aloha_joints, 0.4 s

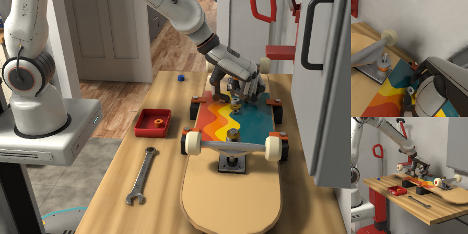R joints -7 10 116 -21 21 15, 645 78 55, 0 -1 -100, 100 -1 0, 21, tips 24 38 155, 24 97 156, 9 63 98, -14 58 86, -31 57 78. Torso joints 492. Base. Camera 647 -903 573, -16 85 -50, 99 16 -4
[-0.128, 0.172, 2.021, -0.363, 0.372, 0.267, 0.15, 0.024, 0.038, 0.155, 0.024, 0.097, 0.156, 0.009, 0.063, 0.098, -0.014, 0.058, 0.086, -0.031, 0.057, 0.078, 0.492, 0.000, 0.000, 0.000]

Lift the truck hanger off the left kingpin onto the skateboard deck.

[-0.128, 0.140, 2.002, -0.343, 0.429, 0.215, 0.14, 0.024, 0.038, 0.154, 0.024, 0.095, 0.156, 0.009, 0.062, 0.105, -0.014, 0.056, 0.092, -0.030, 0.055, 0.083, 0.492, 0.000, 0.000, 0.000]
